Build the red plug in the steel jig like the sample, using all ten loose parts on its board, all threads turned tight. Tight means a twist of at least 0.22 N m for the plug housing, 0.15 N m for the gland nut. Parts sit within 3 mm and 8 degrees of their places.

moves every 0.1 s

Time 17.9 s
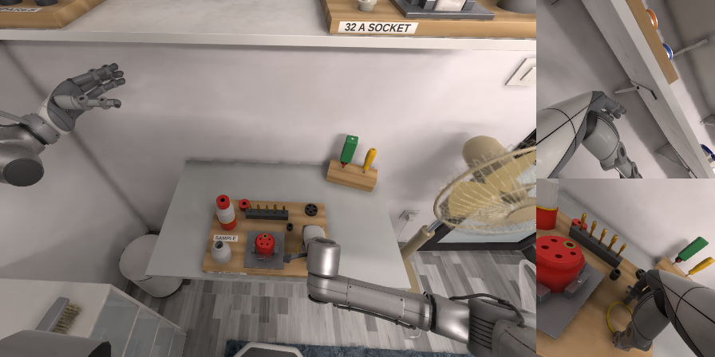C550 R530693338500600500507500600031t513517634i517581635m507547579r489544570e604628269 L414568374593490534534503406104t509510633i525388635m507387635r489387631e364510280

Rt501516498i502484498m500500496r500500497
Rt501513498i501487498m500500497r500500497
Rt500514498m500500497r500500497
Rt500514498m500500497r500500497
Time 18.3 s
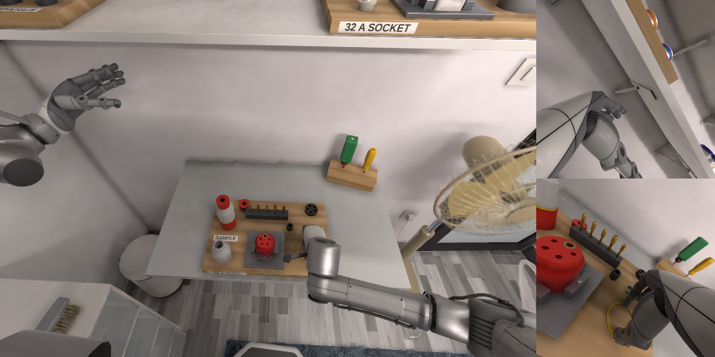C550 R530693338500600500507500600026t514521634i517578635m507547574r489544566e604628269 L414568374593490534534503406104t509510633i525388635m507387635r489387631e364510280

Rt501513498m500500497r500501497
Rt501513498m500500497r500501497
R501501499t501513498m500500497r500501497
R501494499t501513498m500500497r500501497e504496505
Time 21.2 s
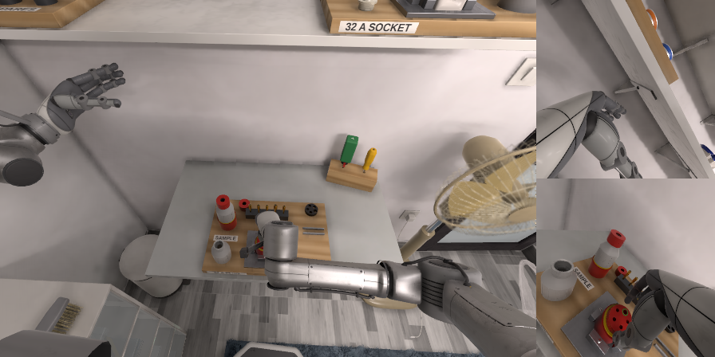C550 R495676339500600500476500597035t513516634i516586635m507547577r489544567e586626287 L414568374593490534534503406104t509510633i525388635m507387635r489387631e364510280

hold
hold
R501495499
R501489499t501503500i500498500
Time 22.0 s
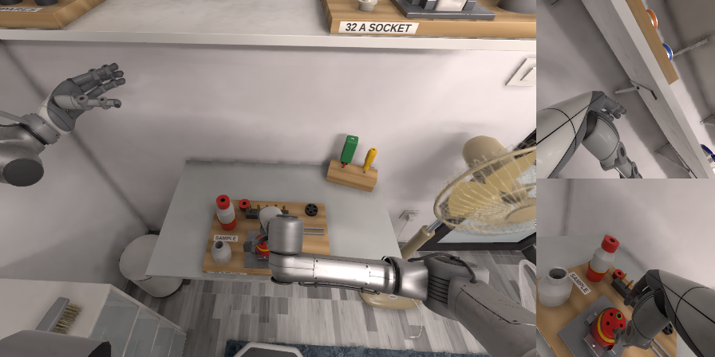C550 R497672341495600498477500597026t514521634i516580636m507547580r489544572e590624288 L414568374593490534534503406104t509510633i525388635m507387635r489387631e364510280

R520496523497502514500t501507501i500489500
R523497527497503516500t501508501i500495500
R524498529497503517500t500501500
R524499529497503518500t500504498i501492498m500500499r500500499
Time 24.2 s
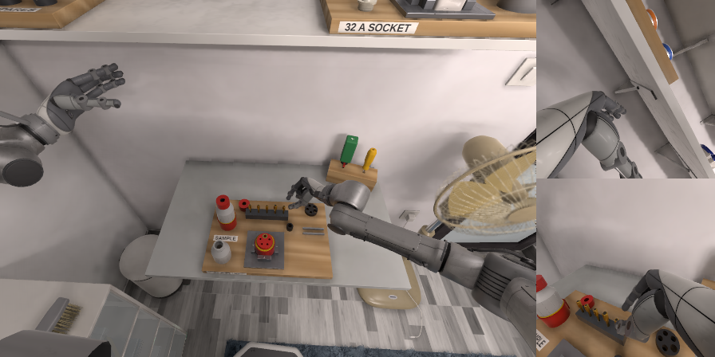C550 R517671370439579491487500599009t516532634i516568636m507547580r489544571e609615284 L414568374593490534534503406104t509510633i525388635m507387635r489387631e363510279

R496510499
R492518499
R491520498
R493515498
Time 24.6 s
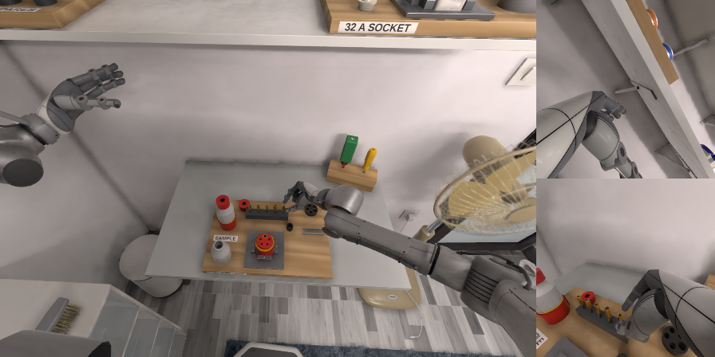C550 R514676370439579491486501599009t516532634i516568636m507547580r489544571e605618284 L414568374593490534534503406104t509510633i525388635m507387635r489387631e363510279

R496510498
hold
hold
hold
Rt500503500i500496500
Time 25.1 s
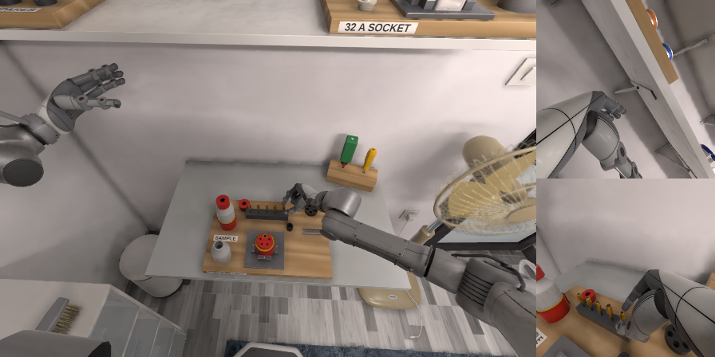C550 R513679370439579491487500599009t516533634i516568636m507547580r489544571e603619284 L414568374593490534534503406104t509510633i525388635m507387635r489387631e363510279

Rt501505500i501495500
R500501499i501494500
Rt501504500i501494500
Rt500504500i500494500
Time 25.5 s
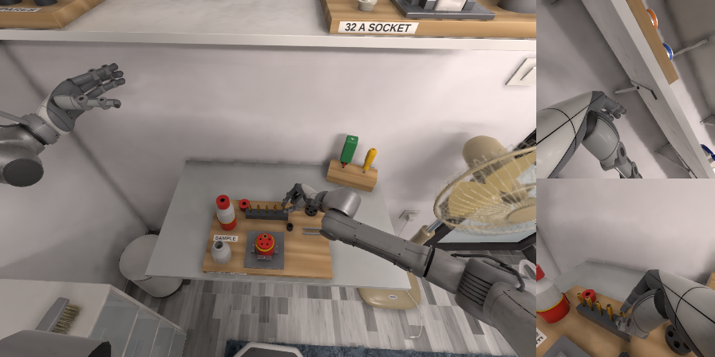C550 R513679370439579491487500599001t516538634i517562636m507547580r489544571e603620283 L414568374593490534534503406104t509510633i525388635m507387635r489387631e363510279

Rt500502500i500497500
Rt500504499i501494498
Rt501510496i502489495m500500497r500500497
Rt501514495i502486494
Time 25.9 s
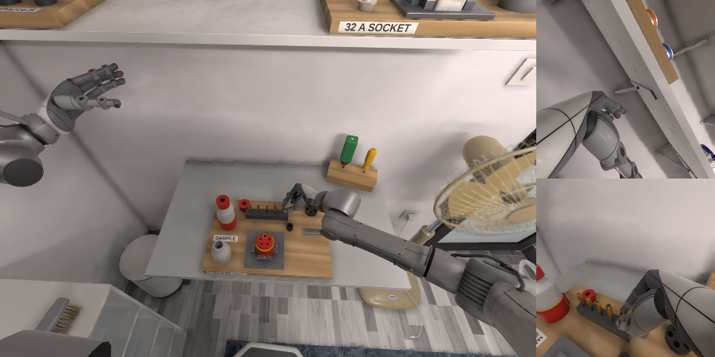C550 R513679370439579491487500599000t517538634i517560635m507547578r489544569e603620283 L414568374593490534534503406104t509510633i525388635m507387635r489387631e363510279

Rt501514495i502487495m500500496r500500497
Rt501514495m500500497r500500497
Rt501514495m500500497r500500497
Rt501513496i503486495m500500497r500501497
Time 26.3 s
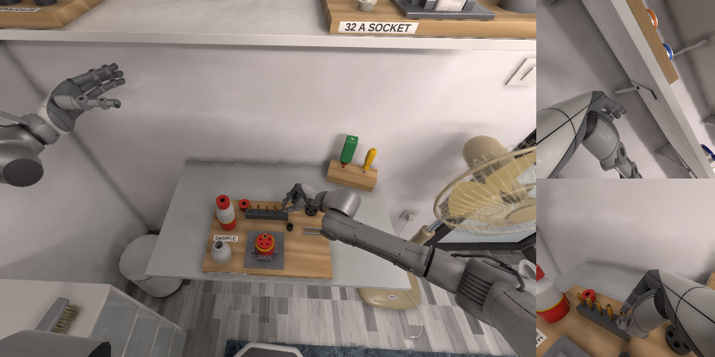C550 R513679370439579491487500599000t517539634i517560635m507547574r489544566e603620283 L414568374593490534534503406104t509510633i525388635m507387635r489387631e363510279

Rt501513496m500500497r500501497
Rt501513496m500500497r500501497
R501500499t501513496m500500497r500501497
Rt501513496m500500497
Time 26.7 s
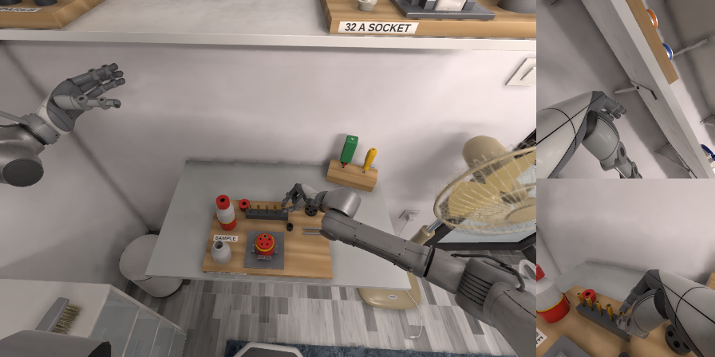C550 R513679370439579491487500599000t517539634i519560636m507548570r489545562e603620283 L414568374593490534534503406104t509510633i525388635m507387635r489387631e363510279

R501499499t501513496m500501497r500501498
Rt501513496r500501499
Rt501513496
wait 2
R501491499
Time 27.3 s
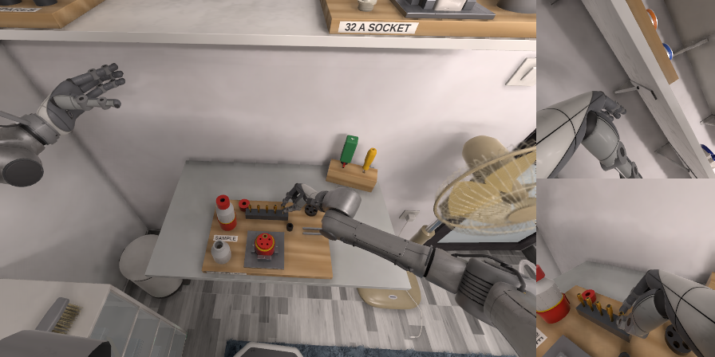C550 R513679370439579491487500599000t517539634i519560636m507548568r489546560e603619283 L414568374593490534534503406104t509510633i525388635m507387635r489387631e363510279

R501481499
R500468497
R496461492t502512496i500489496e514486506
R488462480t502510497i500490497
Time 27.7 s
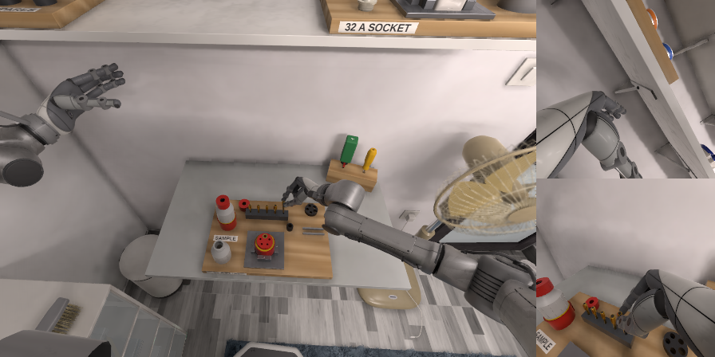C550 R512669369439579492487500599000t517539634i519559635m507548568r489546560e607616284 L414568374594490534534503406104t509510633i525388635m507387635r489387631e363510279

R480469468t502512496i501489496
R474480459t502513496i502487495
R471488456t502514496i502486495
R471495456e488518484
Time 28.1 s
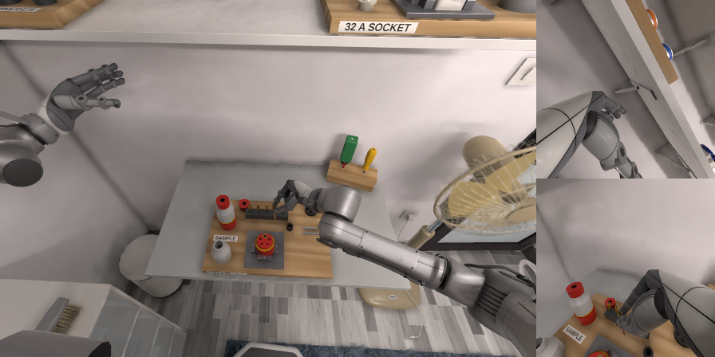C550 R503657354440579492487500599000t517539634i517559636m507548568r489546560e607621278 L414568374594490534534503406104t509510633i525388635m507387635r489387631e363510279

R474499459t502514495
R479502467t502513495
R486504477
R493503487t502509497i502490496
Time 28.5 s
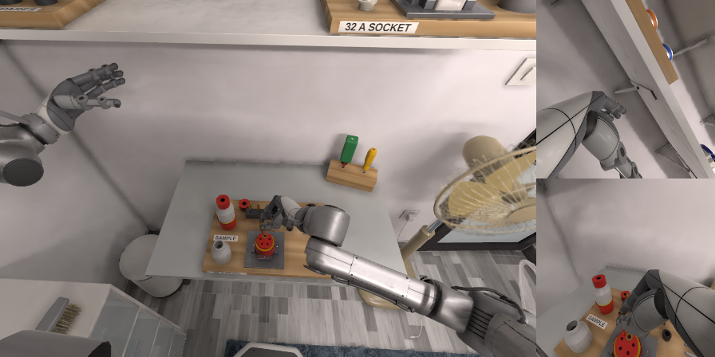C550 R494657341439579492487500599000t517540634i517559636m507548568r489546560e602628271 L414567374594490534534503406104t509510633i525388635m507387635r489387631e364510280

Rt501505499i501494498
Rm500500501r500500501
Rm500500502
Ri501494498r500499501
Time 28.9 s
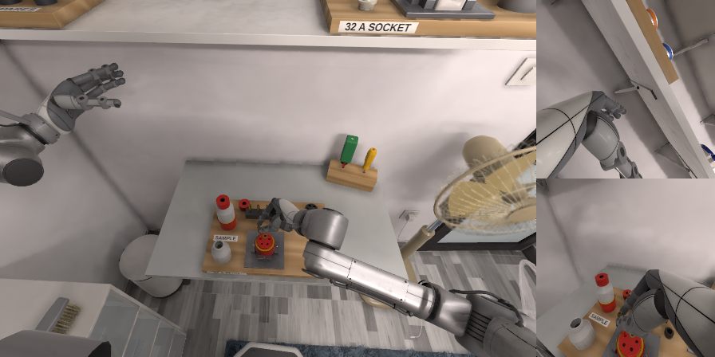C550 R493657340439579491487500599000t517539634i517559636m507548569r489546561e601629270 L414568374594490534534503406104t509510633i525388635m507387635r489387631e364510280

hold
R501502499501500501500
R503506500501500504500
R504508500501500506500
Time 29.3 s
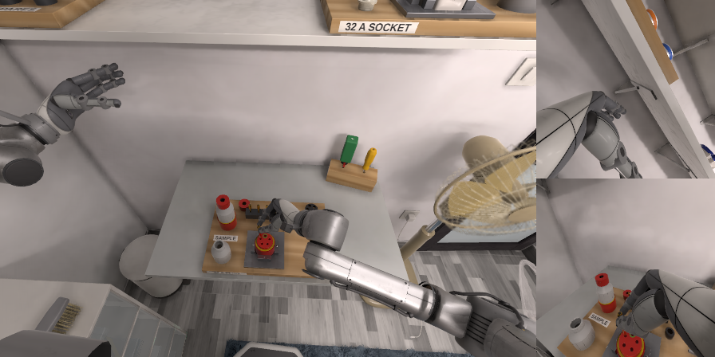C550 R493658340438578492486499599000t517539634i518559636m507548570r489546562e602629269 L414568374593490534534503406104t509510633i525388635m507387635r489387631e364510280

R504509501501500506500
R503509500501500505500
R502509499
R501511499
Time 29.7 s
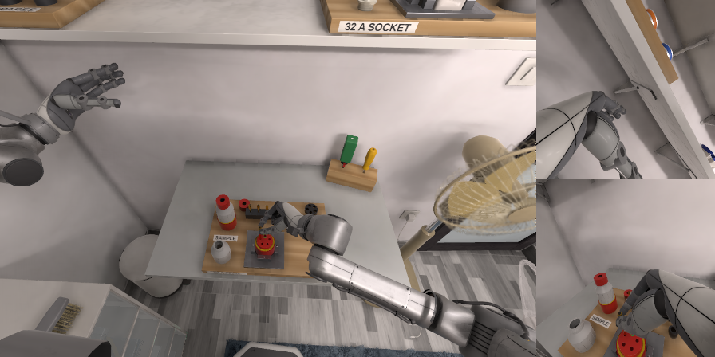C550 R494662340433574492486498599000t517539634i518559636m507548570r489546562e602630265 L414567374593490534534503406104t509510633i525388635m507387635r489387631e363510280

R500516499
R501522499
R501525499
R501523499t501503499i501497499
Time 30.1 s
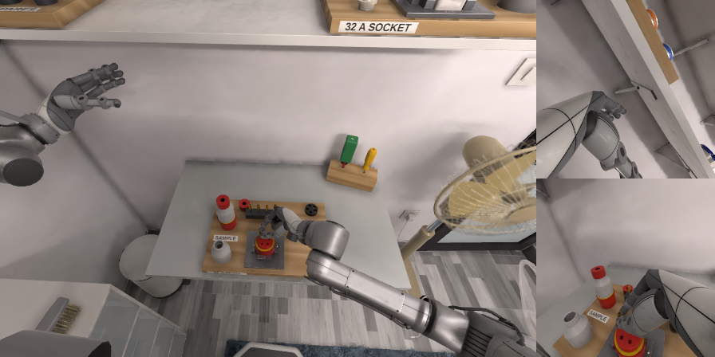C550 R494669340433574492486498599000t517539634i518559636m507548570r489546562e600632263 L414568374593490534534503406104t509510633i525388635m507387635r489387631e364510280

R501517499t500501500i500499500
R501511499t500499500i500501500e499500502
hold
R501502499t500499500i500501500
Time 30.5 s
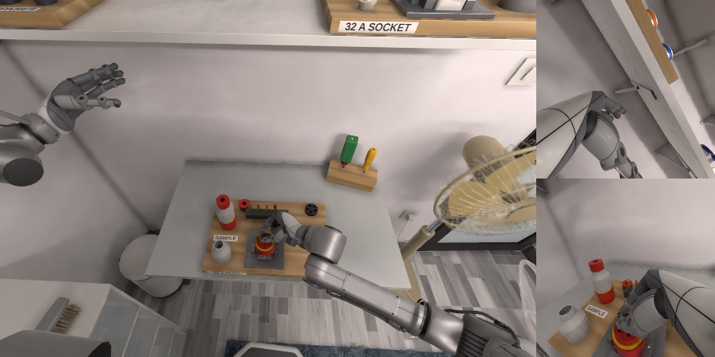C550 R494674340433574492486498599001t516537635i518560636m507549570r489546562e599633262 L414567374593490534534503406104t509510633i525388635m507387635r489387631e364510280

Rt500499500i500502500
Rt499495500i499505500
R501498499t499496500i499506500m500498504r500499505
R501493499t500498500m500499504r500499506
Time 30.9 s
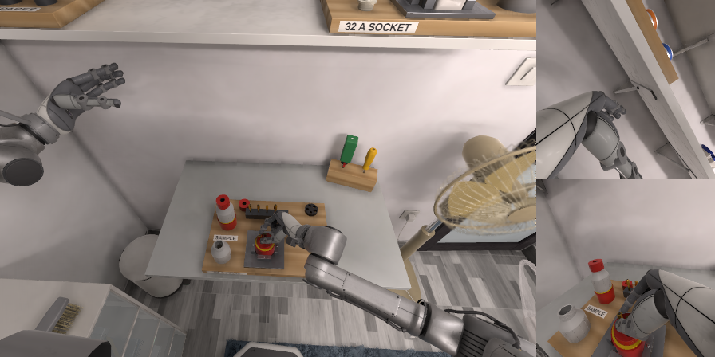C550 R494674340433574492487498599007t516533635i517565636m507548571r489545563e599633262 L414567374593490534534503406104t509510633i525388635m507387635r489387631e364510280

R501489500t500501500i499502500r500499506
R503490503t500498500i500503500m500500502r500499505
R506493509500500499500i500503500m500500502
R511495519500500498500m500500502
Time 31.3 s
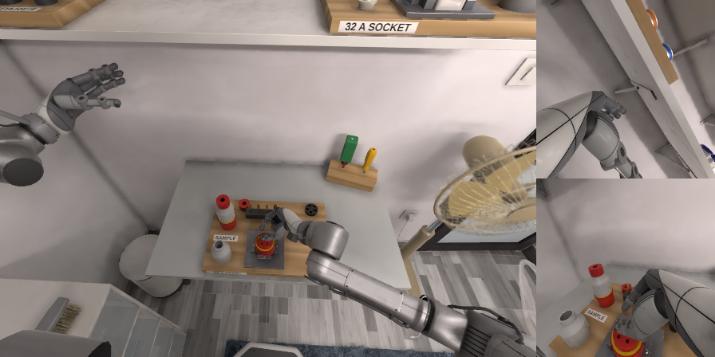C550 R495670342433574493487498599010t515532635i517568636m507547575r489543570e601632264 L414567374593490534534503406104t509510633i525388635m507387635r489387631e364510280

R516495529500500498500m500500502
R521497539499500497500m500500502
R524498543499500497500m500500502
R523500544500500497500m499500502e509471539
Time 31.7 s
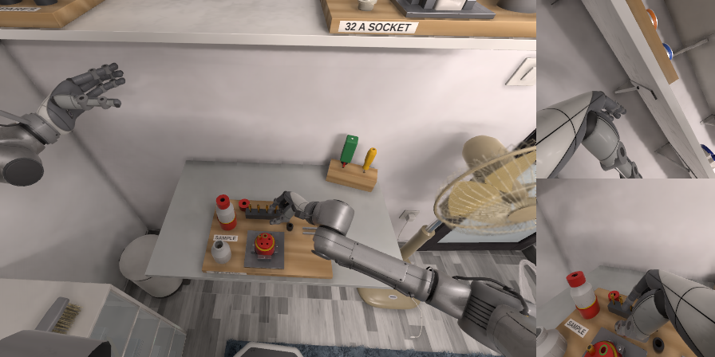C550 R502669357436576492486499599011t515531635i517570636m507547578r489543571e604624276 L414567374593490534535503406104t509510633i525388635m507387635r489387631e364510280

R522501539500500497500m499500502e506473535
R517503530500500497500m500500502e502479527
R512503519
R506502508
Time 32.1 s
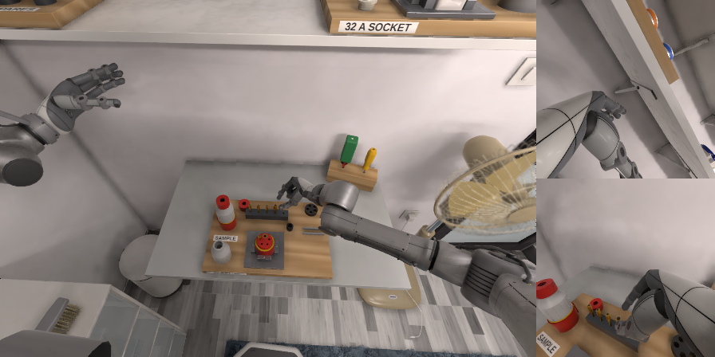C550 R509670370438578491486500599011t515531635i517570636m507547580r489543571e605616287 L414568374593490534535503406104t509510633i525388635m507387635r489387631e363510279

R503501502
hold
hold
hold
hold
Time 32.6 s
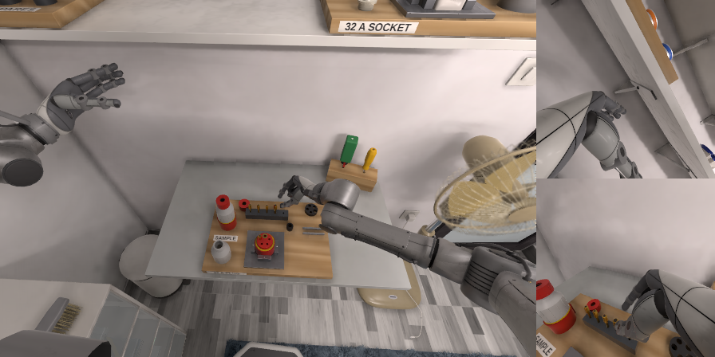C550 R510670371439579492486500599011t515531635i517570636m507547580r489543571e605615287 L414567374593490534534503406104t509510633i525388635m507387635r489387631e363510279

R500501498
hold
hold
hold
R495509499
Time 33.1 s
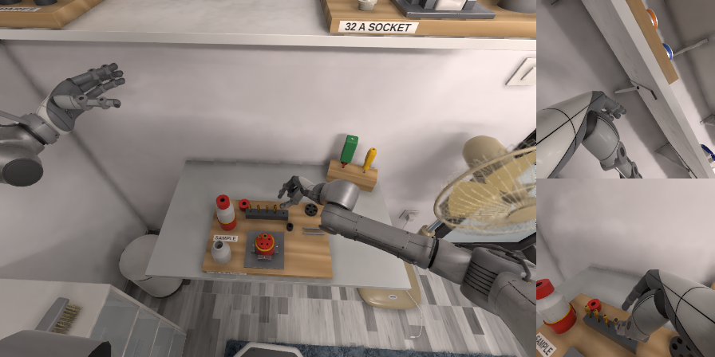C550 R509670371439579492486500599011t515531635i517570636m507547580r489543571e605616287 L414568374593490534534503406104t509510633i525388635m507387635r489387631e363510279

R491517498
R489520497
R492516498
R496510498
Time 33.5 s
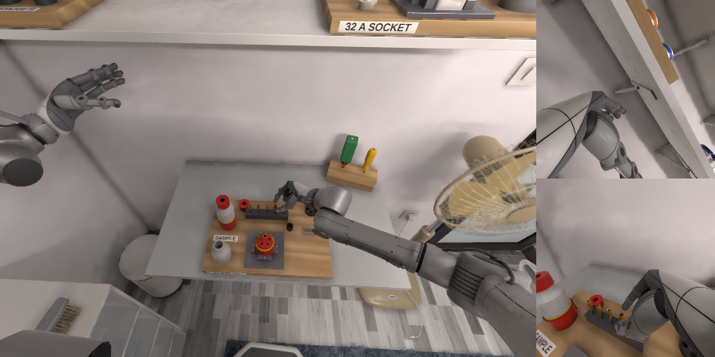C550 R505677370439578491486500599011t515531635i517570636m507547580r489543571e600620286 L414568374593490534534503406104t509510633i525388635m507387635r489387631e363510279

hold
R501501499
Rt501503500i500497500
Rt501506500i500493500
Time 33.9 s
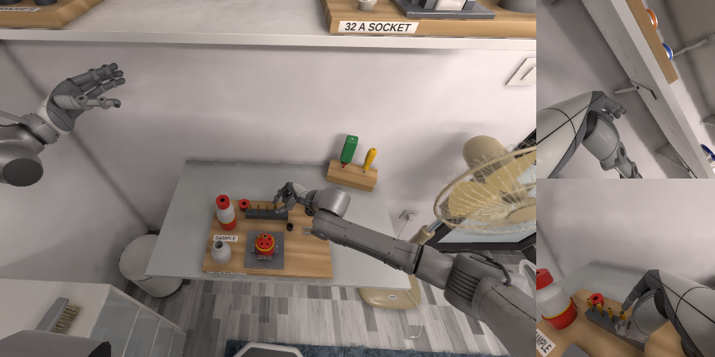C550 R505678370439578492486500599010t515532635i517569636m507547580r489543571e599620286 L414567374593490534534503406104t509510633i525388635m507387635r489387631e363510279

hold
Rt501505500i501493500
Rt501505500i501493500
Rt500503499i500495499
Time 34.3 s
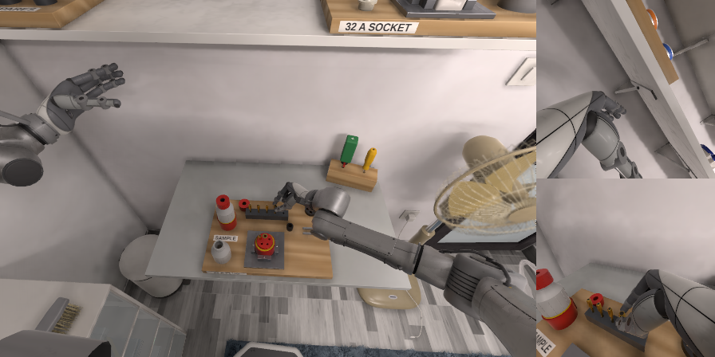C550 R505678370439579492486500599002t516537635i517563637m507547580r489543571e599620286 L414568374593490534534503406104t509510633i525388635m507387635r489387631e363510279

Rt501508497i502491496m500500498r500500499
Rt501514495i502486494m500500496r500500497
Rt501516495i502486494
Rt501516495i502485495m500500497r500500497
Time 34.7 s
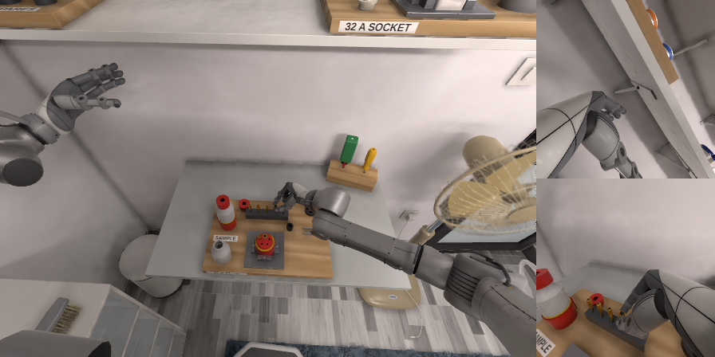C550 R505678370439579492486500599000t516538634i517561636m507547577r489544568e599620286 L414568374593490534534503406104t509510633i525388635m507387635r489387631e363510279

Rt502515495m500500497r500500497
Rt502515495m500500497r500500497
Rt502515495i503485494m500500497r500501497
R501499499t502515495m500500497r500501497
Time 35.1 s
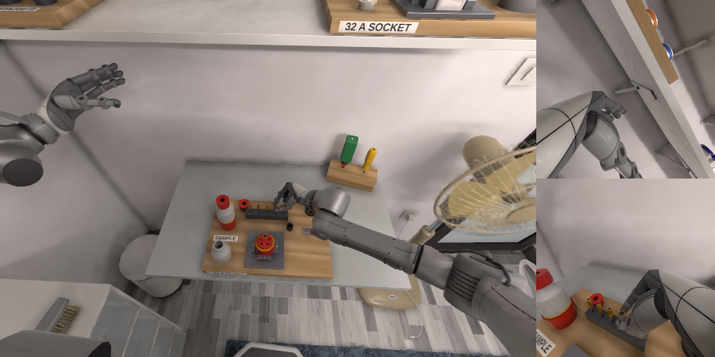C550 R505678370439579492486500599000t516538634i517561636m507547573r489544565e599620286 L414568374593490534534503406104t509510633i525388635m507387635r489387631e363510279

R501490499t501514495m500500497r500501497
R500479498t501514495m500500497r500501497
R499465494t502514495m500500497r500501498
R497457487500499500500t502515495m500501498r500501499
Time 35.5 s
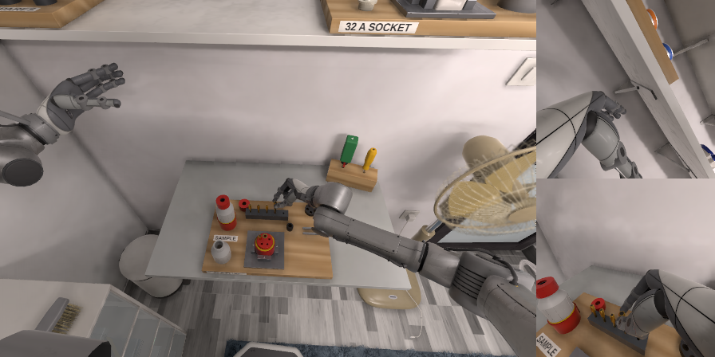C550 R505670369439579492486500599000t516538634i518561636m507548569r489545561e602618286 L414568374594490534534503406104t509510633i525388635m507387635r489387631e363510279

R493460473500497500500t502515495m500501498r500501499e518487501
R488470459500496500500e515494494
R484483449499496500500e509504485
R484492449499496500500e504510482
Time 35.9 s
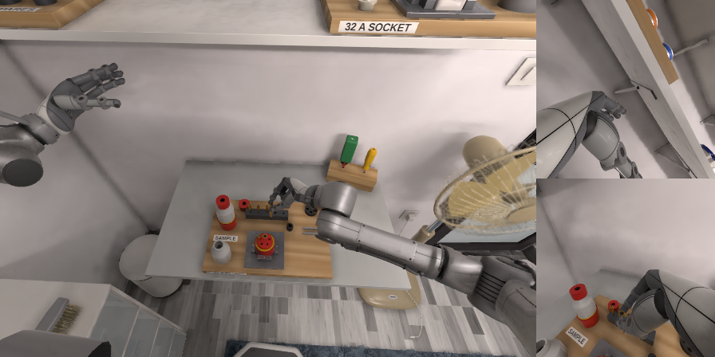C550 R501657355440579490483500598001t516538634i518561636m507549567r489546560e607617282 L414568374594490534534503406104t509510633i525388635m507387635r489387631e363510279

R487499458e501510484
R491503470500498501500e500508488
R495504484
R499503493
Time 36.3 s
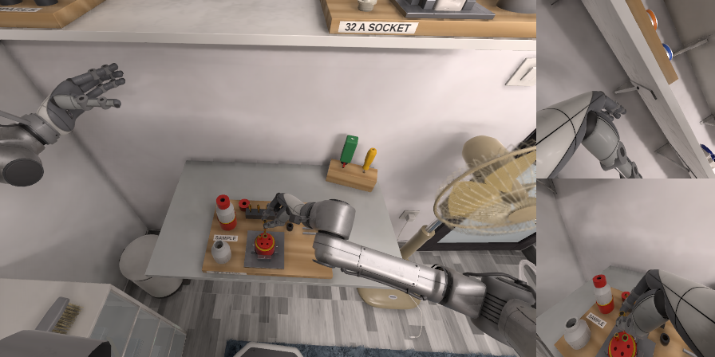C550 R496657343440579488480500598001t516538634i518561636m507549567r489546560e608622276 L414568374594490534534503406104t509510633i525388635m507387635r489387631e364510280

R501501498500499500500
hold
R501501499
R501506499
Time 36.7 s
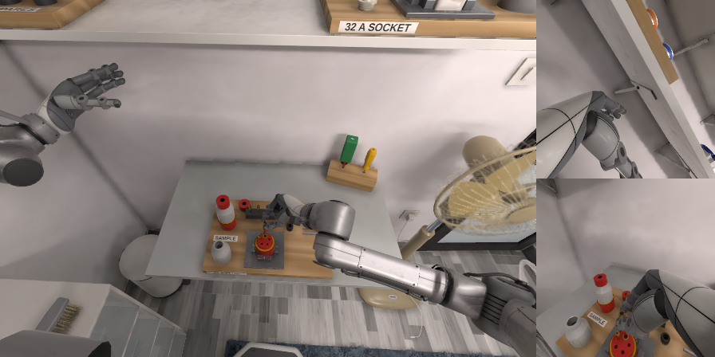C550 R496657342440579487479500598001t516538634i518561636m507549567r489546560e608621276 L414568374593490534534503406104t509510633i525388635m507387635r489387631e364510280

R501511499
R501513498
R501512499
R502515500
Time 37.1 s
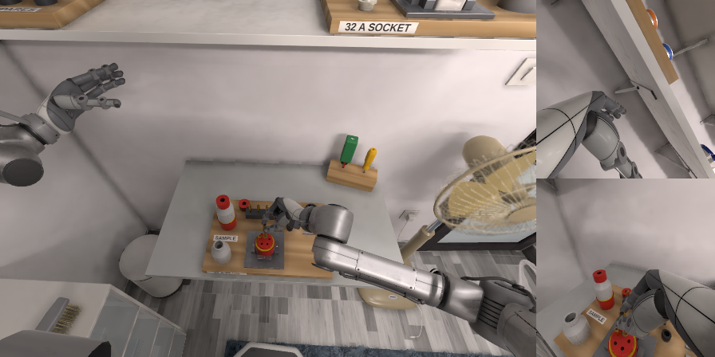C550 R497661342440579487479500598001t517538634i518561636m507549567r489546560e607623275 L414568374593490534534503406104t509510633i525388635m507387635r489387631e364510280

R501519500
R501525499
R501527499t502511497i501489496
R501523499t501504499i500496499
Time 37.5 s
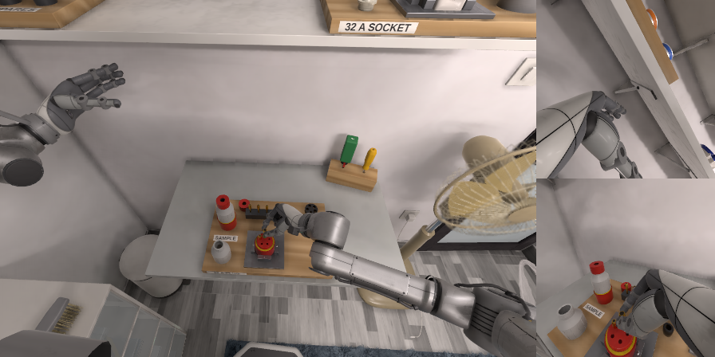C550 R497669342440579487479500598001t516538634i518561636m507549567r489546560e604626272 L414568374593490534534503406104t509510633i525388635m507387635r489387631e364510280

R501516499t500499500i501500500
R501508499i501501500
Rt500499500
Ri500501500
